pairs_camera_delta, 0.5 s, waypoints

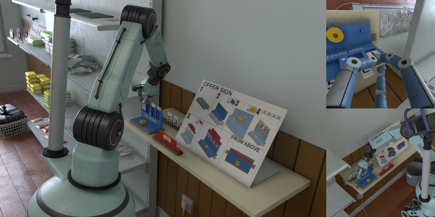R -96 -39 1545, -33 60 73, 0 -77 63, 0, tips 0 -7 145, 5 2 145, -9 6 146. Base. Camera 1527, 3 -92 -38

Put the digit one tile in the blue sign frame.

position x=+0 y=+3 z=+1 rotation rx=+0.0 ry=+0.0 rz=-0.1 grip=+13 thumb thumb_x=+0 thumb_y=-9 thumb_z=+0 index index_x=+8 index_y=+5 index_z=+0 middle middle_x=-8 middle_y=+3 middle_z=+0 | base forward=+0 left=+0 turn_left=+0.0
